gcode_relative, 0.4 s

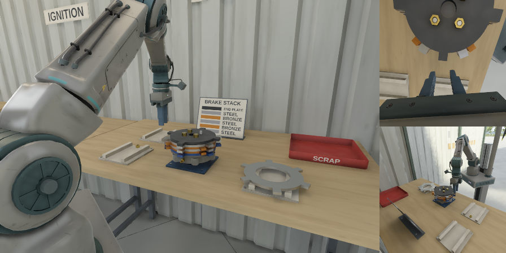R 505 423 158, 0 1 -100, -77 -64 -1, 30. Base. Camera 89 -332 370, 57 78 -27, 81 -59 -2

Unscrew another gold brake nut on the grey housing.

G91 G1 X27.9 Y-90.6 Z-8.6 A0.0 B0.1 C-32.8 S30.1
